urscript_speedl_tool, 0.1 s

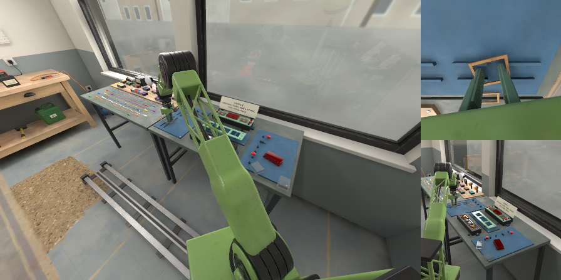R -320 642 936, -1 100 0, -31 0 -95, 29. Base. Head -16 42. Camera 1474, 0 67 74, 100 0 0

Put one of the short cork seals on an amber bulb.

speedl(in_tool([0.000, 0.000, 0.000, 0.00, 0.00, 0.00]), a=5)
rq_move(158)
set_base([0.000, 0.000, 0.00])
set_head([0.00, 0.00])
